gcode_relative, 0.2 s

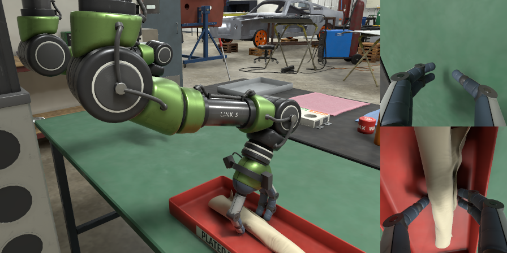R 297 -265 23, 8 0 -100, 100 -1 8, 55, tips 0 -37 145, 12 35 147, -12 35 146. L 406 231 94, 33 -7 -94, -92 20 -34, 32, tips 0 25 145, 12 -24 147, -12 -24 147. Base. Camera -151 -625 450, 58 74 -35, 78 -62 -2

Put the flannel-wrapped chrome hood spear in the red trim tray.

T1 G91 G1 X0.0 Y0.0 Z0.0 A0.0 B0.0 C0.0 S54.2
T1 M100 (thumb) 0.0 3.0 0.1
T2 G91 G1 X0.0 Y0.0 Z0.0 A0.0 B0.0 C0.0 S31.9
